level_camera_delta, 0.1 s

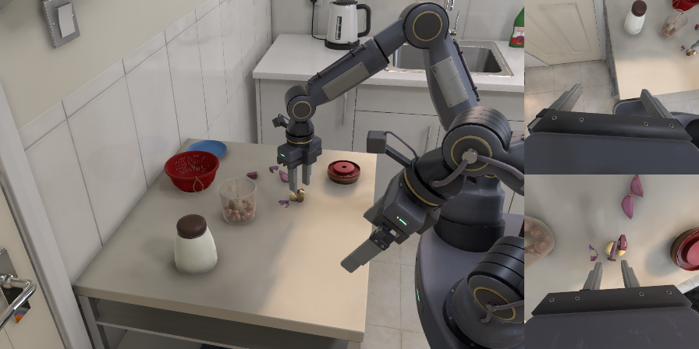R 74 672 1021, 1 100 0, 77 -1 64, 35. L 134 460 547, -49 84 24, 43 0 90, 110. Base. Camera 1610, -2 53 85, 100 3 0

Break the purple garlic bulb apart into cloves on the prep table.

R503508493500530500498 L500500500500500500500 B500500500
